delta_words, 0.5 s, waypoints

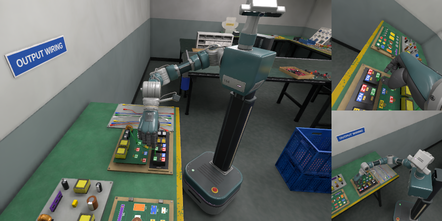R -20 509 536, 12 99 -7, -15 -6 -99, 5, tips 15 33 124, 15 61 125, 6 46 84, -11 42 76, -22 40 67. Base. Camera 1425, 3 54 84, 100 -5 0

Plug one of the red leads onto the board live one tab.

R left 3 up 63 away 1 open 1t500499500i500499500m500501504r500502506l500502503 B500500500
